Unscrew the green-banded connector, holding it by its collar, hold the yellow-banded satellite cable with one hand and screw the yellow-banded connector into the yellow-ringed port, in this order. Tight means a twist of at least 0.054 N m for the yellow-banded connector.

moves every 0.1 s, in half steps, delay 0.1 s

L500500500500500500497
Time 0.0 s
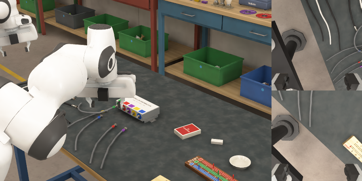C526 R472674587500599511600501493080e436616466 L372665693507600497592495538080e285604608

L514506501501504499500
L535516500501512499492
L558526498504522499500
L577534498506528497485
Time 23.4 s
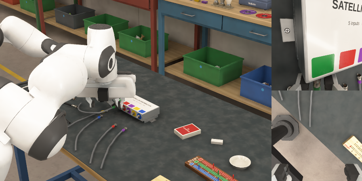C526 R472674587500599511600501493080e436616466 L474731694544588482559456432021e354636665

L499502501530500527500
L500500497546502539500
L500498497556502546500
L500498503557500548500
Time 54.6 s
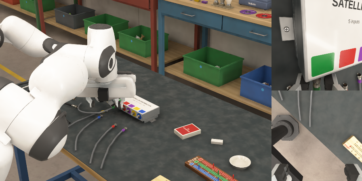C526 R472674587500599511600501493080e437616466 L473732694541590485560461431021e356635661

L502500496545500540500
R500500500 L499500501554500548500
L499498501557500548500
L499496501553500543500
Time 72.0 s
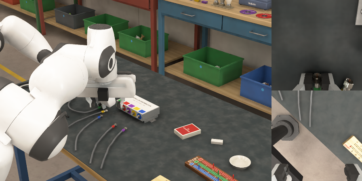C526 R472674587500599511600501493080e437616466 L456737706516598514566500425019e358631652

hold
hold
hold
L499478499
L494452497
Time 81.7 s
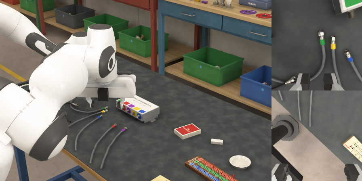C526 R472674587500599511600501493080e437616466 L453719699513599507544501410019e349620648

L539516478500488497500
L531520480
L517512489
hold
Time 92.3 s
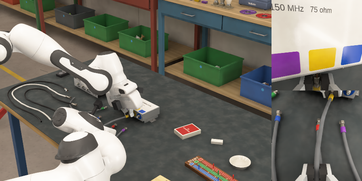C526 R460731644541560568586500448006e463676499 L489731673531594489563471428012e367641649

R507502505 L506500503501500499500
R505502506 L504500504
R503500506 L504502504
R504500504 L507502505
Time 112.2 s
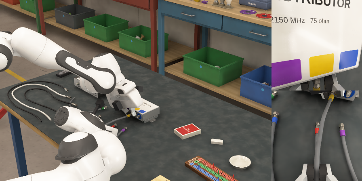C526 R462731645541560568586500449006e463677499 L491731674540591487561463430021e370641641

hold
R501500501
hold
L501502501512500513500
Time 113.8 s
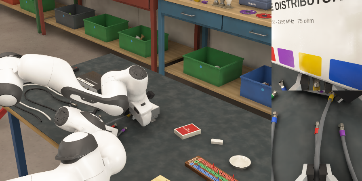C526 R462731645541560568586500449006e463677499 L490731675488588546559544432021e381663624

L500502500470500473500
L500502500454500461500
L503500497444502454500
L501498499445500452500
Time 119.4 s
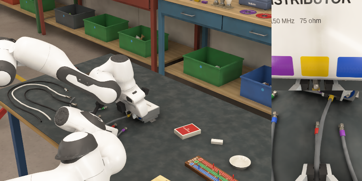C526 R462731645541560568586500449006e463677499 L490732674522597507565491425021e374644633

L503496497460500466500
R501502501 L501496504473498476486
L501496499485500487500
L501498499
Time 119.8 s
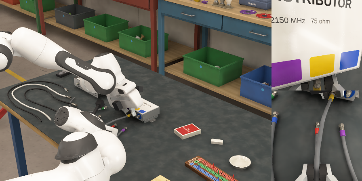C526 R462731645541560568586500449006e463677499 L491731674540591487561463429021e370641641

hold
hold
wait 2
L500502500512500510500
L500504500533500530500
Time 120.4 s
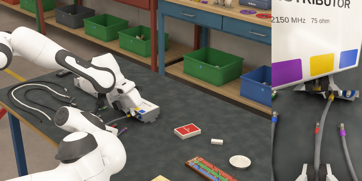C526 R462731645541560568586500449006e463677499 L490731674539591487561464429011e370641640

L500504500552500545500
L500504503561502552500
L500504503560502551500
L498504504552502545510
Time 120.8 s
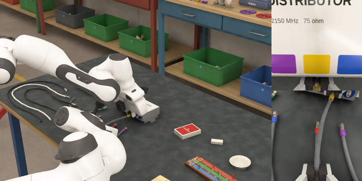C526 R462731645541560568586500449006e463677500 L490731674504596526565517426011e378653626

L498504504535502530500
R501500501
L500504503501500501500
R500500503 L500504503500500500500
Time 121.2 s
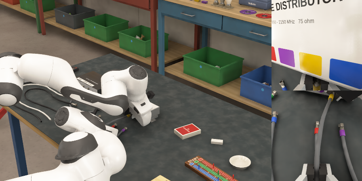C526 R462731645541560568586500448006e463677499 L490731675488588546559544432021e381663625

hold
R501500501 L500502500
L500502500488500490500
L501502499469500475500
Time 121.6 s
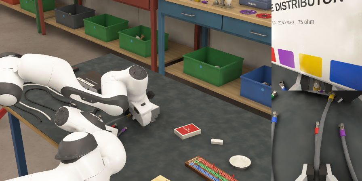C526 R462731645541560568586500449006e463677499 L490731675489588545559543432020e380660625

L501502499454500461500e471420521
R501500501 L503500497445500452500e465422532
L501498499444500451500e467436547
L500496500448500455500
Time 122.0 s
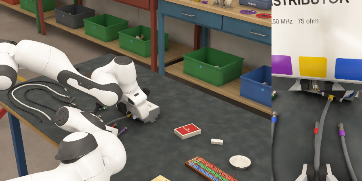C526 R462731645541560568586500448006e463677499 L491732674517598512565498424021e374645632

L500496500460500466500
L501496501474498478486
L501498499485498487500
L500498500
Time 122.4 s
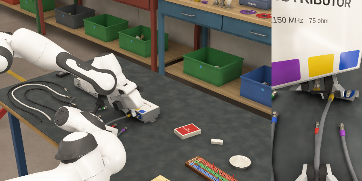C526 R462731645541560568586500449006e463677499 L491731674539591488561464430021e370641640

hold
hold
hold
hold
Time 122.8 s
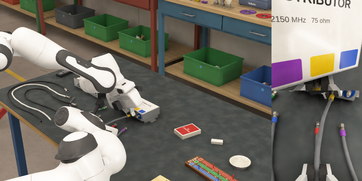C526 R462731645541560568586500449006e463677500 L491731674540590487561462430011e370641640

L500500500514502512500
L499502501533502530500
L500502500549500545500
R501500501 L500502503561502552500
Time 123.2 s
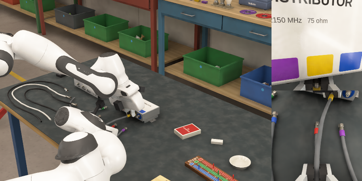C526 R462731645541560568586500449006e463677499 L490731674515598514566501425011e374645632

L500500503561502552500
L500500503552502545510
R500500503 L500500503534502528500
L500500503515502511500
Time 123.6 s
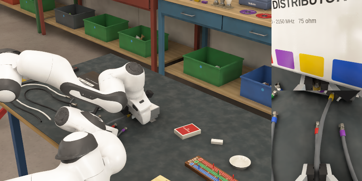C526 R462731645541560568586500449006e463677500 L490731675488589545560542432011e381662624

hold
hold
R501500501
L500500500
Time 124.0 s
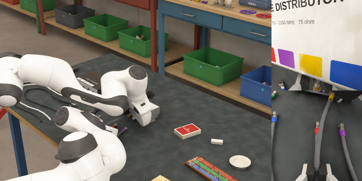C526 R462731645541560568586500449006e463677500 L490731675488588546559544432021e381662624

L501502499488500490500
L503502497469500475500
L501502499454500461500
L501500499444500454500
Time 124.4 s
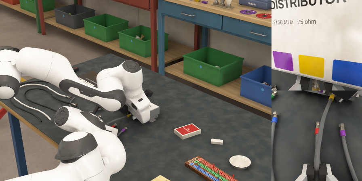C526 R462731645541560568586500449006e463677500 L491732674504596527564518426021e378652627

L499498499445500452500
L500498500451500455500
L501498499460500466500
L501498501473498476486
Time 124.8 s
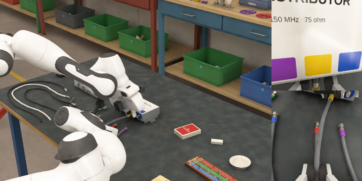C526 R462731645541560568586500449006e463677499 L491731674535593493562471427021e371642638

L501498499485500487500
R503500500 L500500500493500495500
hold
hold
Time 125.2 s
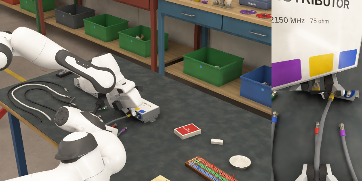C526 R462731645541560568586500449006e463677499 L491731674540590486561462430012e370641642

R501500501
hold
L500502500514500512500
L500504500533502530500
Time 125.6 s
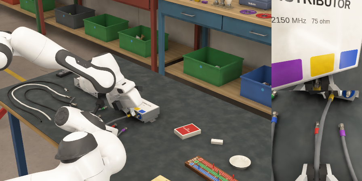C526 R462731645541560568586500449006e463677499 L491731674537592490562467429011e370641640

L500504500550502543500e533538429
L499504501561502552500
L500502503561500552500
L498504504553500546500
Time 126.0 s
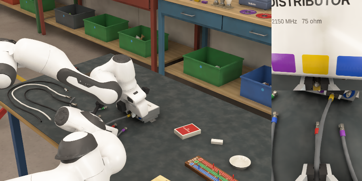C526 R462731645541560568586500449006e463677500 L490731674500595531564524427011e378654626

R501500501 L498504504535502530500
hold
hold
L500504503500500500500
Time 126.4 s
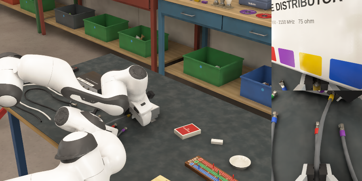C526 R462731645541560568586500448006e463677500 L490731675488588546559543432011e381663624

hold
L501504501500500500511
R501500501
hold
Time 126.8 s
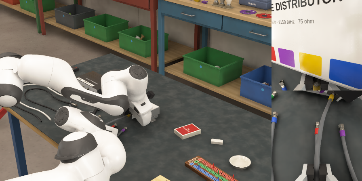C526 R462731645541560568586500449006e463677500 L490731675488588546559544432011e381663624

hold
hold
L499504501489500491500
L500504500470500473500
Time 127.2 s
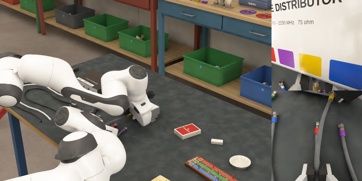C526 R462731645541560568586500449006e463677500 L490731675491590543560540430022e381661624

L500504500454500461500
L501498499444500454500
L501498499444500451500
L501496499450500454500
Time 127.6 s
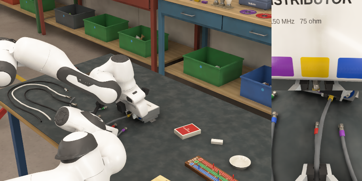C526 R462731645541560568586500448006e463677499 L490732674522597507565491424022e374645633

L501496499460500466500
R501502501 L501496501474498478485
L503496500485498487500
hold
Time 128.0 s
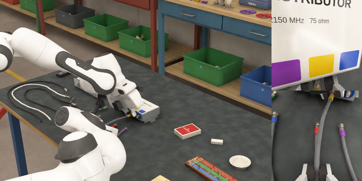C526 R462731645541560568586500449006e463677500 L491731674540591487561463430022e370641641

hold
L499502499
hold
hold
R501500501 L499502499512502513500
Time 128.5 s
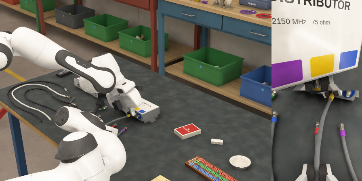C526 R462731645541560568586500449006e463677500 L491731674540590487561463430011e370641642

L499504499533502530500
L499504499550502543500
L499504501561502552500
L499504501561500552500
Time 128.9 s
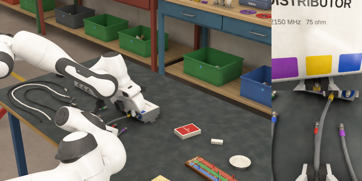C526 R462731645541560568586500449006e463677500 L490731674515598514565501424011e376648629

L497504503552500545510
L497504503534502528500
L499504501514502512500
L499504501
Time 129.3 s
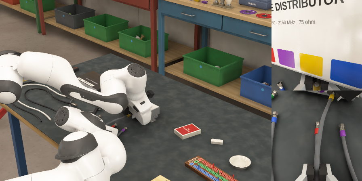C526 R462731645541560568586500449006e463677500 L490731675488588546559544432011e381663625

L499504501
L500502500500500500500
hold
L501502501488500490500
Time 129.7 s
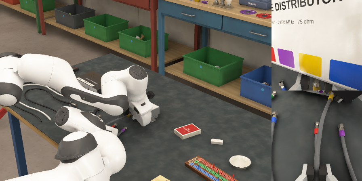C526 R462731645541560568586500449006e463677500 L490731675488588546559544432020e381663625

L501502501470500473500e480438505
L500502500454500461500
L502500496444500454500
L501496501444500451500
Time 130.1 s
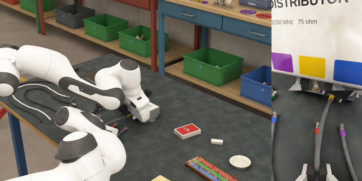C526 R462731645541560568586500448006e463677500 L490732674508597522565512425021e376648629

L503496500450500454500
L501496499460500466500
L501496501474498478486
L501496501485498487500
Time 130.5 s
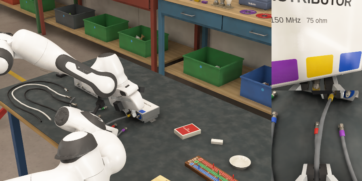C526 R462731645541560568586500449006e463677500 L491731674536593490562468428021e370641640

hold
hold
hold
hold
